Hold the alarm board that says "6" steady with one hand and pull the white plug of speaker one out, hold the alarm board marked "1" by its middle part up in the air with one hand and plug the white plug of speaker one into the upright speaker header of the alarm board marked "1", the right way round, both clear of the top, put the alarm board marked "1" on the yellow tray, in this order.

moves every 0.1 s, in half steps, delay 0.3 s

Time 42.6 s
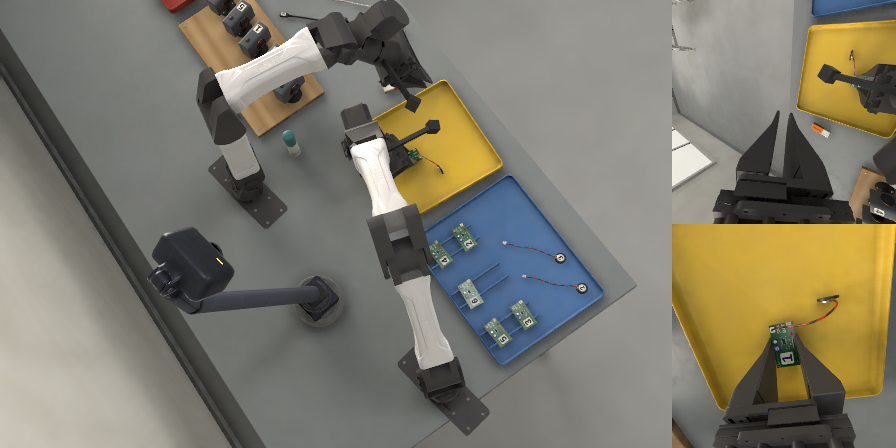C572 R478954425520595523552510415029 L497901439554583510423555468013

R503510500
hold
hold
R501512499
R500514500
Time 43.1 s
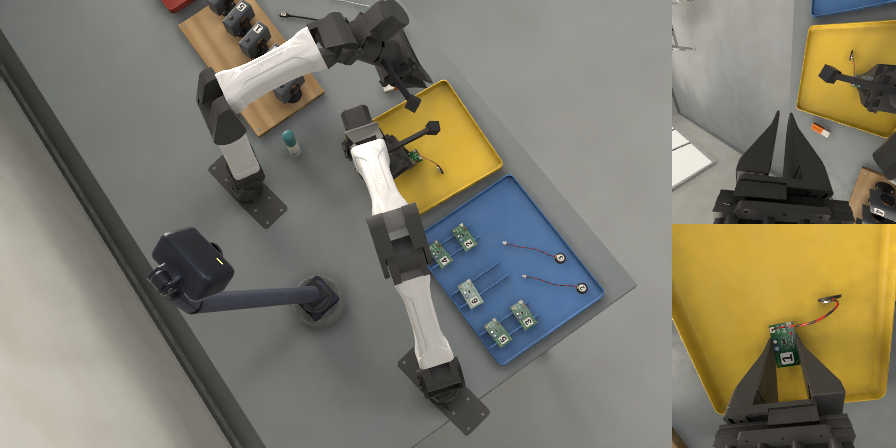C572 R478956425520595523552510415029 L497901439554583510423555468013

R499514499
hold
hold
R500508500
R501502499
R499502499
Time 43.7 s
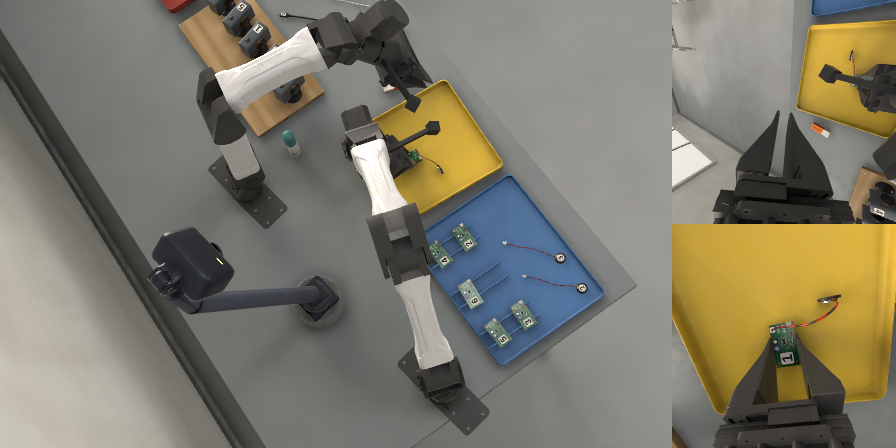C572 R478956425520595523552510415029 L497901439554583510423555468013

R499502499497498500513
hold
R497500500500500500500
R497502500
R503502500
R503494500
R500480500
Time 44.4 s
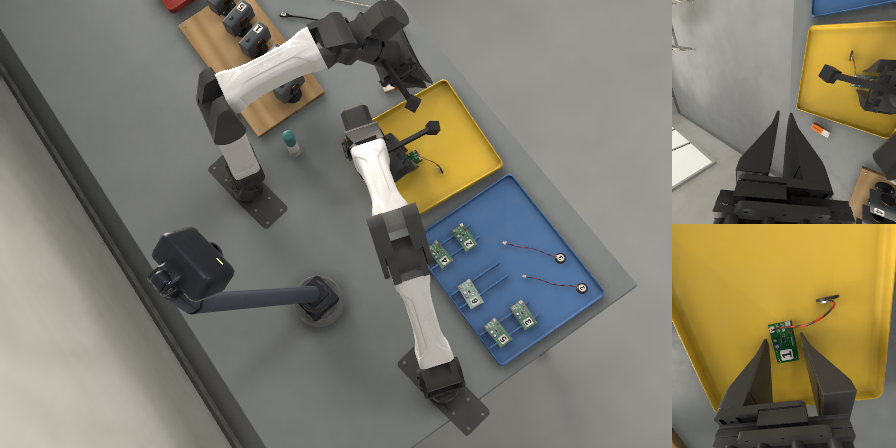C572 R478955424520595523552509415042 L497901439554583510423555468013

R497446509506500503500
R493414519514500505500
R484388526523500508500
R480384527526498511500
R486412520521500509500
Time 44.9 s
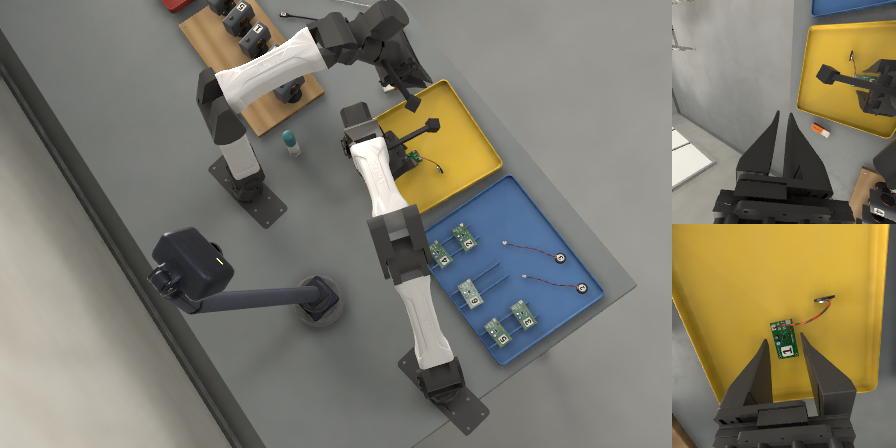C572 R478950425520595524552510415042 L497901439554583510423555468013

R492448509511500505500
R493478502506500503500
R494488500
hold
hold
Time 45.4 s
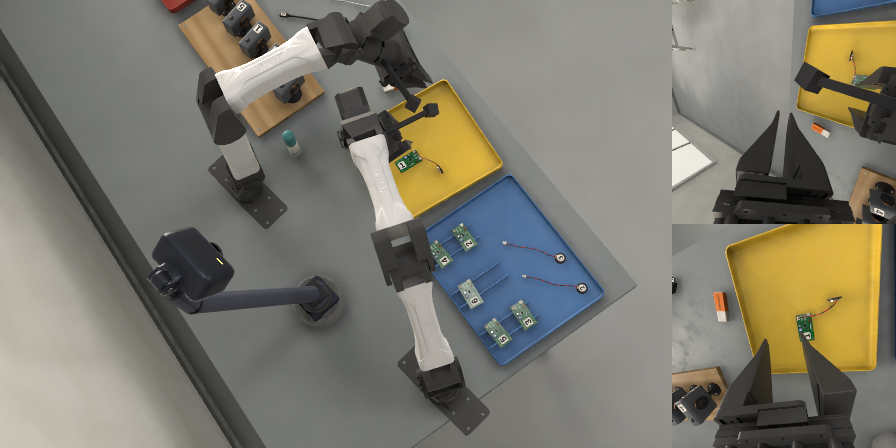C572 R476932430515592537551525418042 L497901439554583510423555468013

hold
hold
hold
hold
hold
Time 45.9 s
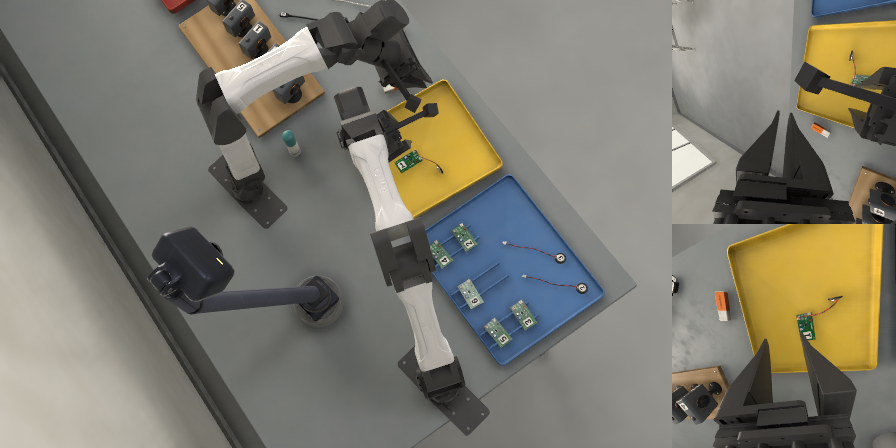C572 R476932430515591538551525418042 L497901439554583510423555468013

hold
hold
hold
hold
hold
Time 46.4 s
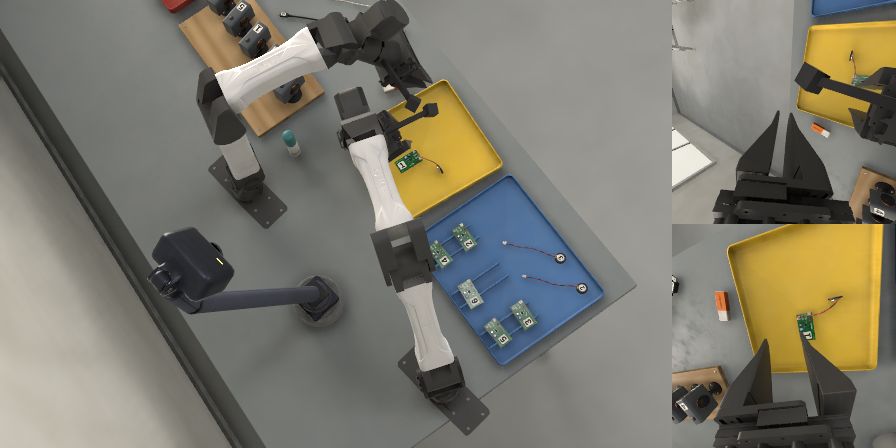C572 R476932430515591538551525418042 L497901439554583510423555468013

done
